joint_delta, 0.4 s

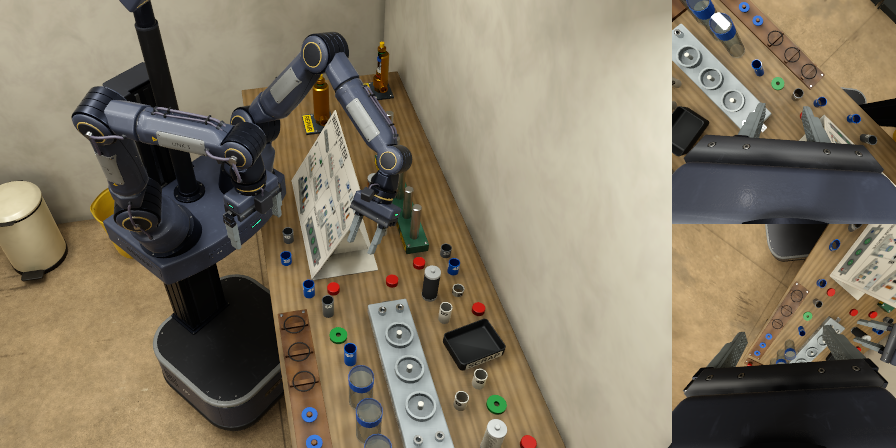R joints -45 17 -25 80 -11 91 21, 425 -133 434, 0 0 -100, 0 100 0, 110. L joints -3 35 -1 86 16 58 86, 527 100 250, 1 -54 -84, -100 -3 0, 52. Torso joints 573. Base. Camera 1163 -707 1416, -45 51 -73, 76 65 -2

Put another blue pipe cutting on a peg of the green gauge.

L465660515389499461494500
